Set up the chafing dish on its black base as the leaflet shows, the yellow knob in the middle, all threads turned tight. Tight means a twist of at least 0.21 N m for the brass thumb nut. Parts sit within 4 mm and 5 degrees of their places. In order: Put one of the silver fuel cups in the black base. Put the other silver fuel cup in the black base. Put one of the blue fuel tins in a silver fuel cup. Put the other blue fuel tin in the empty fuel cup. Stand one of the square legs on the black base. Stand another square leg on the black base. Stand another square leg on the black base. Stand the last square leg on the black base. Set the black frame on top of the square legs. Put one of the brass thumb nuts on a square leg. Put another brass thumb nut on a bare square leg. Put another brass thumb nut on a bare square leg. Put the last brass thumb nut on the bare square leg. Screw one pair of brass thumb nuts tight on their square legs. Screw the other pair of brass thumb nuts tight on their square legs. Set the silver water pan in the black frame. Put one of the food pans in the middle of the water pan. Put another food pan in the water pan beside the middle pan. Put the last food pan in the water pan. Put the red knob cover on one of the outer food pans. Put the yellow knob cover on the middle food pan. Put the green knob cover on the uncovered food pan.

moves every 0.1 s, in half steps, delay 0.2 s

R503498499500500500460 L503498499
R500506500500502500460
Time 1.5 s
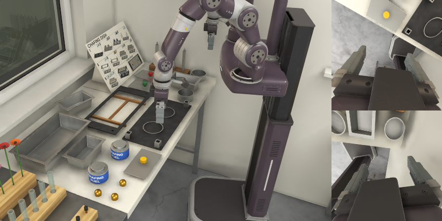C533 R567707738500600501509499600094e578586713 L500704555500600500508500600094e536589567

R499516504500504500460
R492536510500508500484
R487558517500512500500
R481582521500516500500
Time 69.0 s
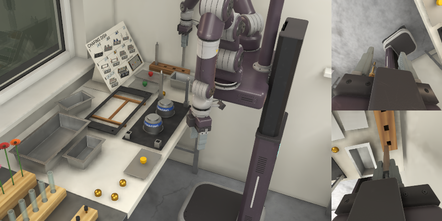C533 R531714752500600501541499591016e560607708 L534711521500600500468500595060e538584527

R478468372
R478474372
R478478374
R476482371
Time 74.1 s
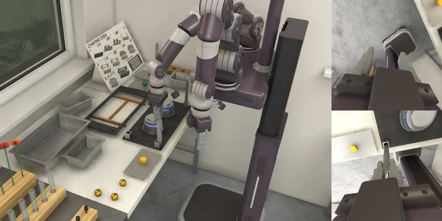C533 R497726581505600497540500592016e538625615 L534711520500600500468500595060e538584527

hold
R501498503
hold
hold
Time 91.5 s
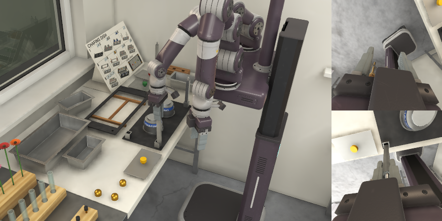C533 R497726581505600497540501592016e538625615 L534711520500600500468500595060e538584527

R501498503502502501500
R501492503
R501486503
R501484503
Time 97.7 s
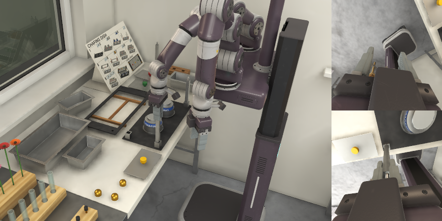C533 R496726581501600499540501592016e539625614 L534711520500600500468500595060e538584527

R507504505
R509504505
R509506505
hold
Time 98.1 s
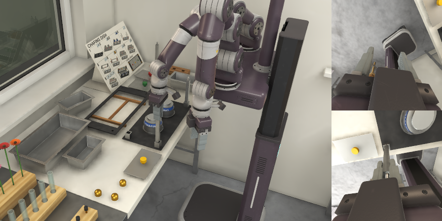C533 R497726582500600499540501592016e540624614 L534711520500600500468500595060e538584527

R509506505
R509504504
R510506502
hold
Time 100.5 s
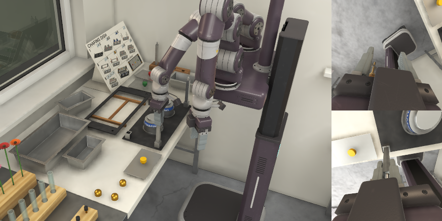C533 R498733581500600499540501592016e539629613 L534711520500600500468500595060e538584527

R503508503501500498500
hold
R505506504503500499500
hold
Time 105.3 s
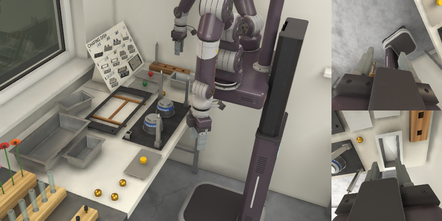C533 R523715728500600499540501591040e554602697 L534711520500600500468500595060e538584527

R517510601
R513508571
R508504546
R504500523
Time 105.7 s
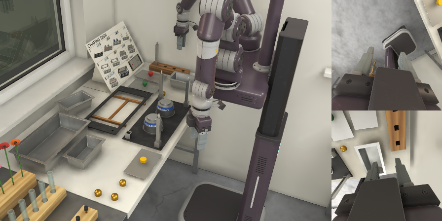C533 R527717751500600499540501591040e557611710 L534711521500600500468500595060e538584527

hold
hold
hold
hold
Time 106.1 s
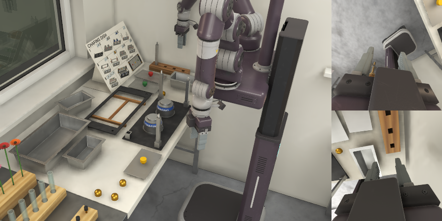C533 R528718755500600500540500592040e558614713 L534711520500600500468500595060e538584527

B501500500
B508499500
B521497500
B537494500
B549492500
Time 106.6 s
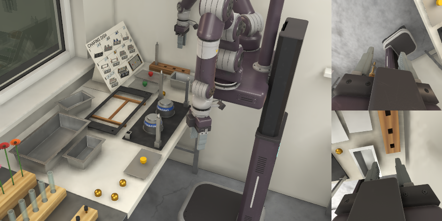C533 R528717755499600500540500591040e557614713 L533711521499600500468500595060e537584528

B556491500
B559491500
B556492500
B548493500
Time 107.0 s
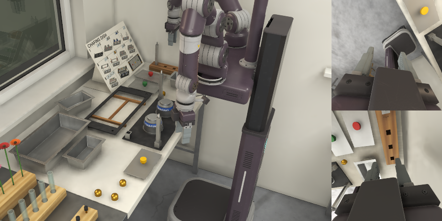C533 R511718765500600500540500591040e541614723 L517711531500600500468500595060e521584538

B536494500
B521496500
hold
hold
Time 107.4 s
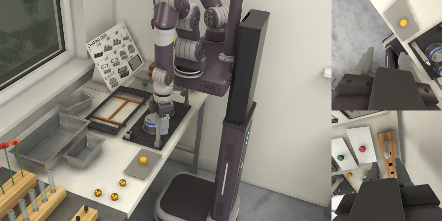C533 R493718776500600500540500592040e524613734 L499711542500600500468500595060e504584548

hold
hold
hold
R495504502
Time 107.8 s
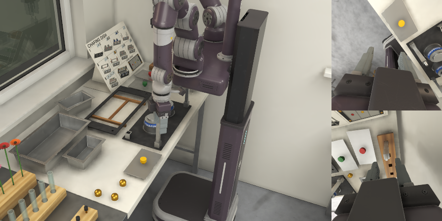C533 R494717777499600500540500591040e523613735 L499711542499600500468500595060e503584549

hold
hold
hold
R503506499
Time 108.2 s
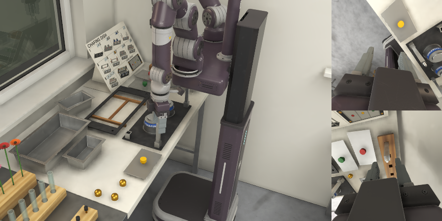C533 R492718777500600500540500591040e523614735 L498711543500600500468500595060e502584550

R499518502
R499534502
R502544501
R502550501
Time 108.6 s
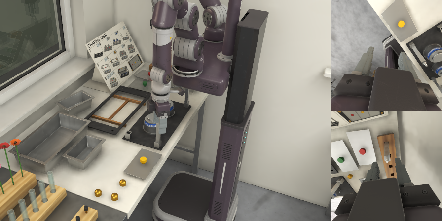C533 R492720777500600500540500591040e522617736 L498711543500600500468500595060e502584550

R503550499
R501538498
R501524498
R502510501
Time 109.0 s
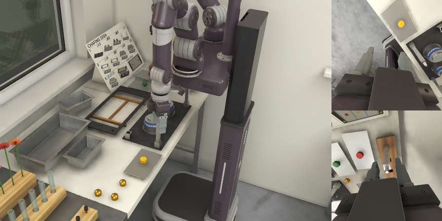C533 R492731777500600500540500591040e520624738 L498711543500600500468500595060e502584550

hold
hold
hold
hold
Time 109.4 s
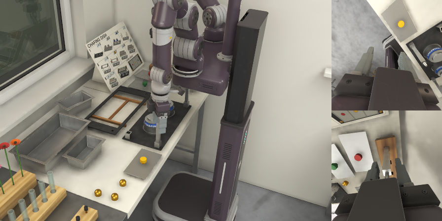C533 R492733777500600500540500591040e520625739 L498711543500600500468500595060e502584550

R501498498
hold
hold
hold
R501498498500500500469
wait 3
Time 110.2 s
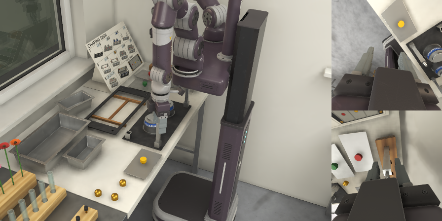C533 R492733777500600500540500591022e520625738 L498711543500600500468500595060e502584550

R502494501
R503482499
R503464499
R503448499
R500440494
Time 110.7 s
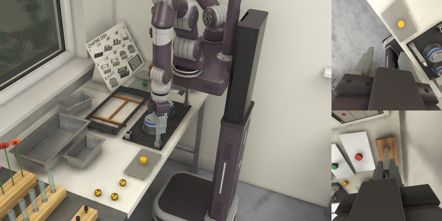C533 R492732777500600500540500591016e520624738 L498711543500600500468500595060e502584550

R498440484
R490446460
R480456428
R474468400
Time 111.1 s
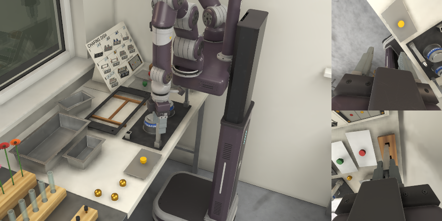C533 R492721776500600500540500591016e522615735 L498711543500600500468500595060e502584550

R468478381
R467486372
R466492369
R466496369
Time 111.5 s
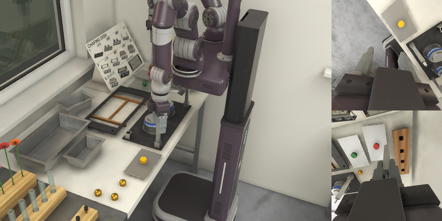C533 R486714757500600501540500591016e519605724 L498711543500600500468500595060e502584550

R466500369
R466502369500498500500
R466504369
R466504371
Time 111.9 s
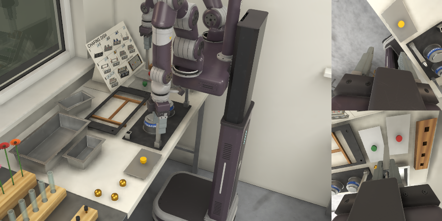C533 R477713727500600501540499591016e512599705 L498711543500600500468500595060e502584550

R466508369
R466508369
R466510371
R466510371
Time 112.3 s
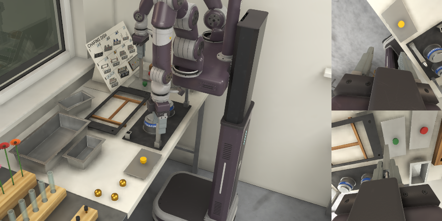C533 R469714700500600501540499592016e507600689 L498711543500600500468500595060e502584550

R466510371
R466512371
R466514371497498501500
R465512373
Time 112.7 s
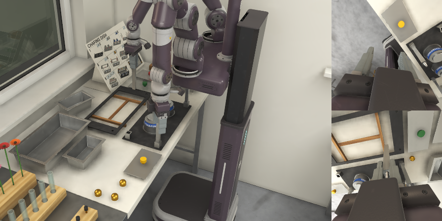C533 R463716677500600501540499592016e503603678 L498711542500600500468500595060e502584550

R465512373
R468512383
R474512400
R479508426499500502500
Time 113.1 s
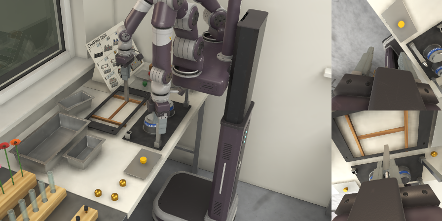C533 R455719651501600501539499592016e499610663 L498711542500600500468500595060e502584550

R487506450
R493502474
R499500491
R501498498
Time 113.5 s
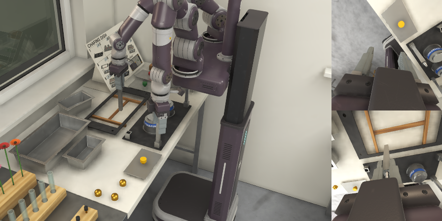C533 R450721633500600501539499592016e497618653 L498711542500600500468500595060e503584550

hold
hold
B498503500
B490511500
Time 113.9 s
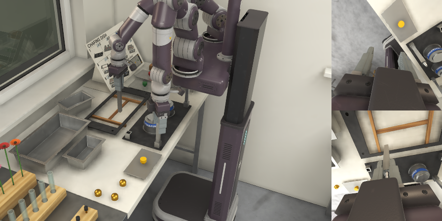C533 R449721633500600500539500592016e497618653 L498711543500600500468500595060e502584550

B480523500
B470534500
B464541500
B460544501
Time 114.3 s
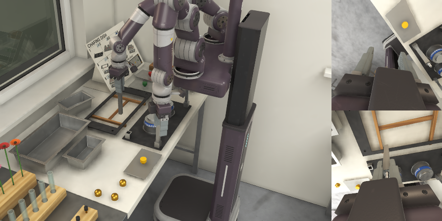C533 R452722624500600500539500592016e501618642 L501710533500600499468501595060e506584539

B462543501
B467538500
B474530500
B484518500
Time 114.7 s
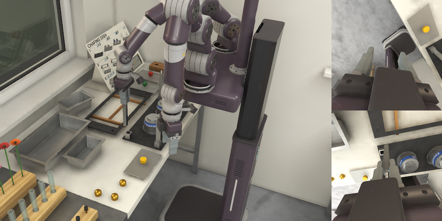C533 R460721599500600501539499592016e508618620 L510711509499600501468499595060e513584517

hold
hold
hold
hold
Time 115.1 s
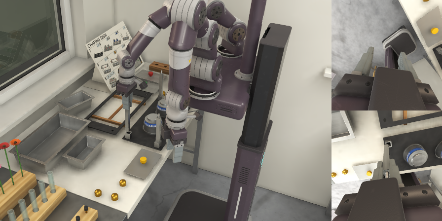C533 R462721594500600501539500592016e510618614 L511711504499600500468500595060e515583512

hold
hold
hold
hold
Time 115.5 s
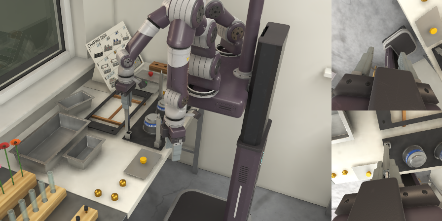C533 R462722594500600500539500592016e510618614 L511711504500600500468500595060e515584511

hold
hold
hold
R504500501
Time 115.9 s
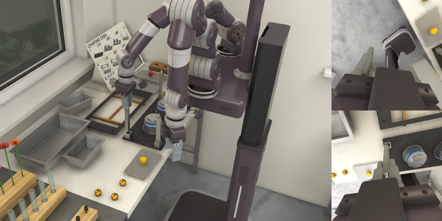C533 R462721595500600500539500592016e510618614 L511711504500600500468500595060e515584511

R505502504
R506506507
R505506508
R505508508
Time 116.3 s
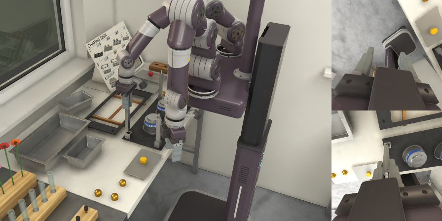C533 R462722595500600500539500592016e510618614 L511711504500600500468500595060e515584511

R504508506
R504508501
R502508501
R502510501
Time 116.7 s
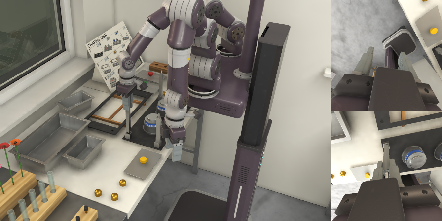C533 R463724596500600500539500592016e509619615 L511711504500600500468500595060e515584511

R503510503
R503508503
R502508501
R502510501
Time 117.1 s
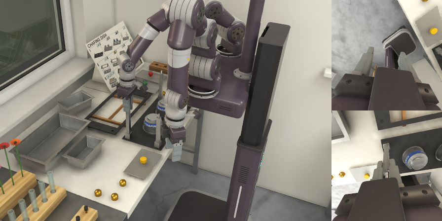C533 R463727596500600500539500592016e509621614 L511711504500600500468500595060e515584511

R502510501
R502508501
R501508503
R501508503
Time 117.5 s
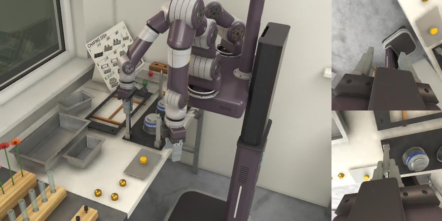C533 R463729596500600500539500592016e508622614 L511711504500600500468500595060e515584511

R501510503
R502508501
R502508501500500500524
hold
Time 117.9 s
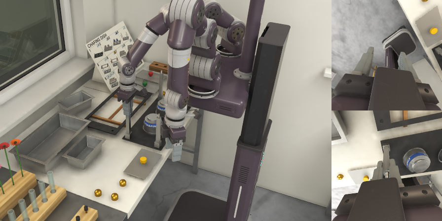C533 R463732596500600500539500592016e508624614 L511711504500600500468500595060e515584511

hold
hold
hold
hold
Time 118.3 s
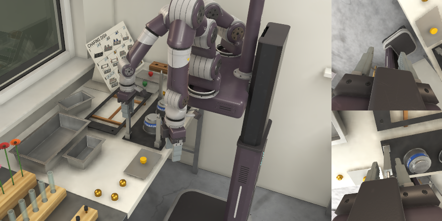C533 R463732596500600500539500592040e508625614 L511711504500600500468500595060e515584511

hold
hold
R503498503
hold
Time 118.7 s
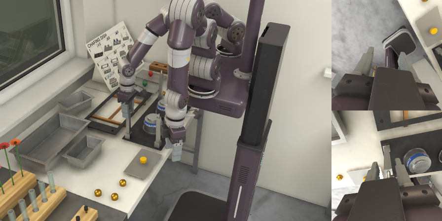C533 R463732596500600500539500592040e508625614 L511711504500600500468500595060e515584511

hold
hold
hold
hold
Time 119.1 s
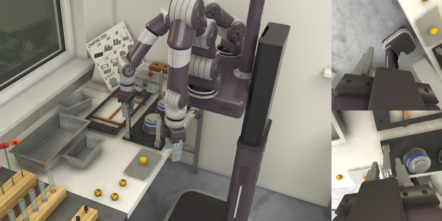C533 R463732596500600500539500592040e508625614 L511711504500600500468500595060e515584511

R502486501 L492502510500502500500
R502470501 L478506519500504500500
R502444501 L453514538500508500500
R502426505 L434522556500514500500
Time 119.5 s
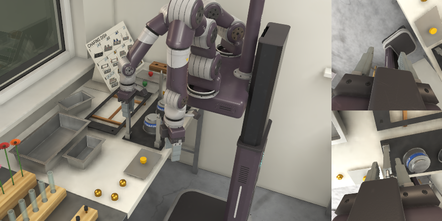C533 R463729596500600500539500592040e508623614 L509711506500600500469500595060e513584512

R501424515 L417528573500518500500
R501438530500500500520 L407530582499520502500
R504462563 L404532590499520502500
R504486596 L407532593501520503500
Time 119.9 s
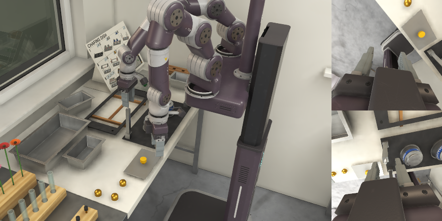C533 R463717598500600500539500592040e511614616 L495716517501600500479500598060e500588518

R506506620 L410532596501520503500
R505520628 L412532597501520503500
R507530629 L415534598502520501500
R505536626 L419534600502522501500
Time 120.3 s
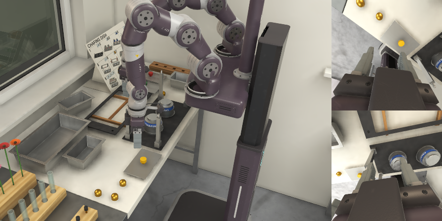C533 R464715618500600500539500592060e512608626 L476723536500600500493500600060e482595536

R506542624 L423534601499522502500
R506544624502502501500 L425532606499520502500
R506548624 L428532612501520503500
R504552624 L431532615501520503500
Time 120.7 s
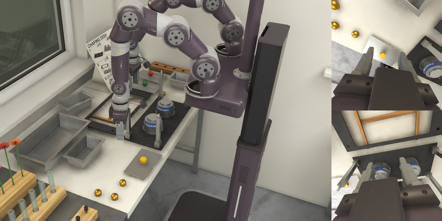C533 R465723643500600500539500592060e509611641 L459730557501600500508500600060e472603555

R503554621 L432532616501522503500
R504556619 L436530617502522501500
R505562617 L441530616502520501500
R505566611 L445530616502520501500
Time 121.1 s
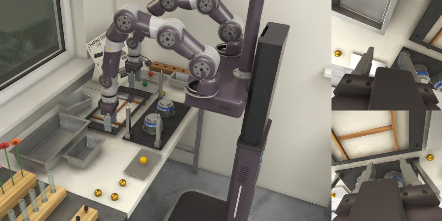C533 R466735672500600500539500592060e507622660 L443738584501600499524501597060e468616576

R503566598 L451528607502518501500
R504560581 L460524594501516503500
R504548551 L472516567501512503500
R503534525 L484510541
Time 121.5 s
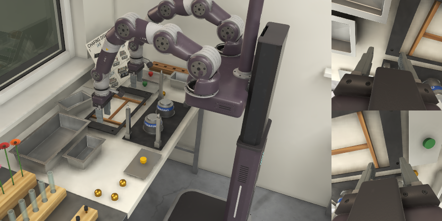C533 R466748692500600500539500592060e507637673 L434745606501600499536501593060e468628589

R502516507 L492504516
R500504500500500500500 L499500504502502501500
L501498498
hold
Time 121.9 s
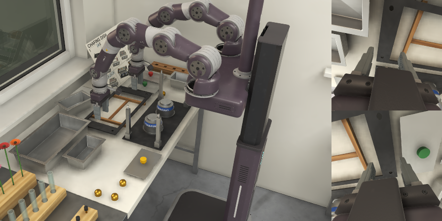C533 R467753696500600500539500592060e507642675 L431746612500600499539501592060e468633592

hold
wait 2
R501496496
hold
hold
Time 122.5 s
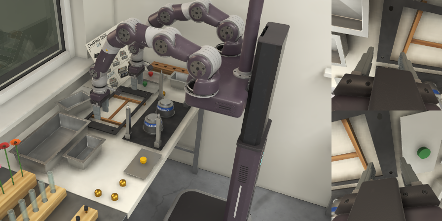C533 R467753695500600500539500592060e507643675 L431746612500600500539500592060e468632592

hold
R500506500 L503508499
R500514500 L503522497502498501500
R498524499 L503542497
R498532499 L503556497
